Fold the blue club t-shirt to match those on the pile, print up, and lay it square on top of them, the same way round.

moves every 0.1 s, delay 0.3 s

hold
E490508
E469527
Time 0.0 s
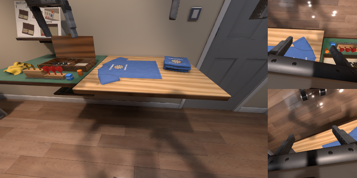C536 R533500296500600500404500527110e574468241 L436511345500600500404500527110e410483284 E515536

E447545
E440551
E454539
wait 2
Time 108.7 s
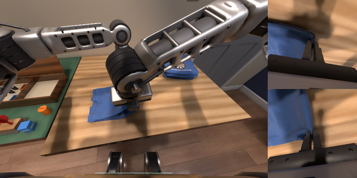C549 R501578298506596529598490514007e564504301 L497578330510599502598490514008e423526304 E500549

R495472502500500502500 L494472502500499502500
R494472502 L494472502
R494472503500500501500 L494472503500500501500
R494472503500500501500 L494472504500500501500
R496473504 L496473503
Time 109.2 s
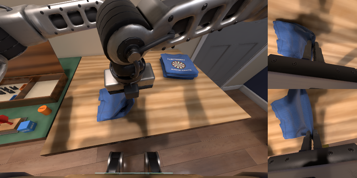C549 R499563298503596528599493515007e567498298 L495564330507600501599493514008e424518304 E500549

R497473504 L497472503500500501500
R498473504e501488493 L498473504e506484497
R499474504e501488493 L499474504
R500476504e500491494 L500476504
R499477504e499492494 L499477504500500499500
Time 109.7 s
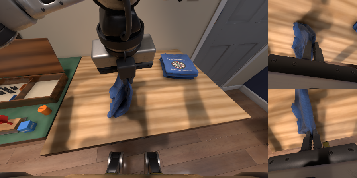C549 R497548300501596528599495514007e568493295 L492549332506600501599494514008e425511302 E500549

R499478504500500499500 L499478504e505486496
R499480503 L499479504500500499500e504482494
R500488502 L500481503500500499500e504485495
L500484503e503491496
L500491502501500499500
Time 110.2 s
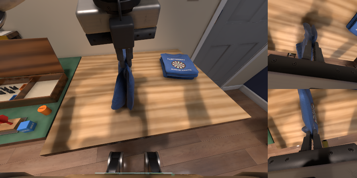C549 R496535302502596528599494514007e567487291 L492535334506600501599494514008e428504301 E500549

L500497501
hold
hold
R500500500
hold
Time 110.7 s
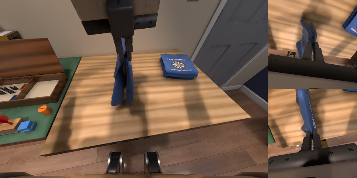C549 R496532302502596528599494514007e567487291 L492529335508600502599492514008e429499299 E500549

hold
hold
hold
hold
hold
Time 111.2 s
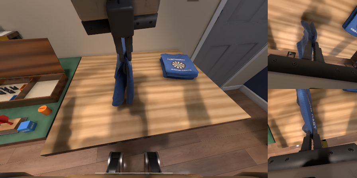C549 R496532302502596528599494514007e567487291 L492529335508600502599492514008e429499299 E500549

hold
hold
hold
hold
hold
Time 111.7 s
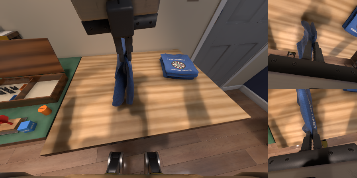C549 R496532302502596528599494514007e567487291 L492529335508600502599492514008e429499299 E500549

hold
hold
R501495504500499497500 L499501502500498499500
R502490509500497495500 L498502505500496497500
R502489512501495495500 L496499509500494496500
